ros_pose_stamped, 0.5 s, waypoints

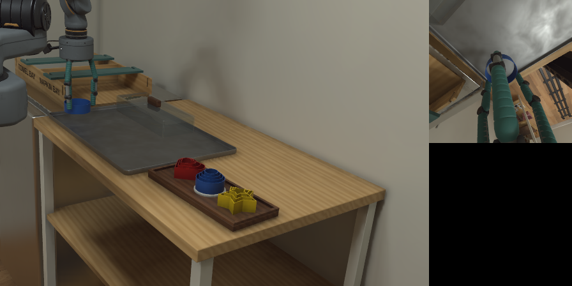R 470 427 916, 1 0 -100, 12 -99 0, 78. Camera -185 -1093 1397, 59 74 -34, 80 -60 8
pose: {position: {x: 0.4700, y: 0.4266, z: 0.9164}, orientation: {x: 0.998, y: 0.059, z: 0.004, w: 0.001}}
gripper: {position: 0.0779}

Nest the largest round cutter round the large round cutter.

pose: {position: {x: 0.4875, y: 0.2375, z: 0.9337}, orientation: {x: 0.997, y: 0.083, z: -0.002, w: 0.000}}
gripper: {position: 0.0713}
